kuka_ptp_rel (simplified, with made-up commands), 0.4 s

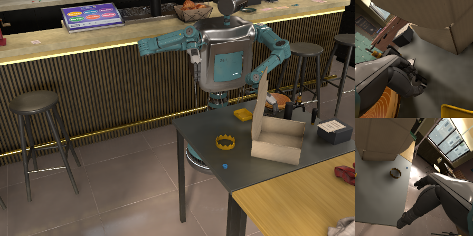R joints 114 79 -75 135 77 -96 67, 426 -330 270, 0 0 -100, 97 -26 0, 96, tips 15 -12 123, 21 106 124, 4 106 125. L joints 98 0 -111 72 62 -89 124, 579 37 33, 0 0 -100, -70 -71 0, 33, tips 15 -23 124, 23 -72 125, 7 -70 125. Torso joints 245. Base. Camera 2015 -948 997, -82 26 -50, 32 95 -3

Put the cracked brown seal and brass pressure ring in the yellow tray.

L: PTP_REL {A1 6.20, A2 2.00, A3 4.72, A4 3.69, A5 4.26, A6 -6.37, A7 -1.10}
L: GRIP(41.1)
L: SET_thumb({thumb_x 0.0, thumb_y 1.6, thumb_z 0.0})
L: SET_index({index_x -0.1, index_y -0.6, index_z 0.0})
L: SET_middle({middle_x 0.0, middle_y -2.1, middle_z 0.0})
